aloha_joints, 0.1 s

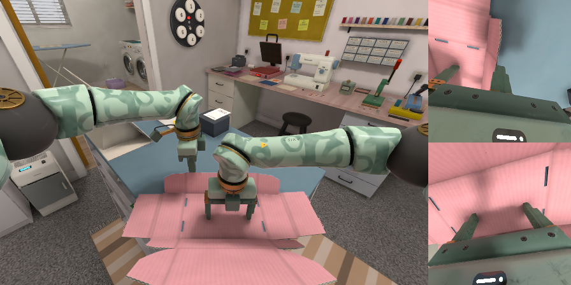R joints 104 18 -105 95 -115 89 50, 476 -24 865, 0 0 -100, 1 -100 0, 98. L joints 114 9 -115 63 -94 89 113, 596 84 923, 2 -4 -100, 100 0 2, 0. Torso joints 252. Base. Head 0 35. Camera 175 24 1308, 82 -1 -57, 0 -100 2
[1.987, 0.158, -2.011, 1.104, -1.636, 1.552, 1.964, 0.00, 1.810, 0.307, -1.828, 1.662, -2.004, 1.560, 0.877, 0.89, 0.252, 0.000, 0.000, 0.000, 0.000, 0.612]

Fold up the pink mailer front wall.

[1.980, 0.245, -1.965, 1.232, -1.618, 1.490, 2.030, 0.00, 1.801, 0.285, -1.850, 1.639, -2.016, 1.567, 0.883, 0.90, 0.251, 0.000, 0.000, 0.000, -0.001, 0.613]
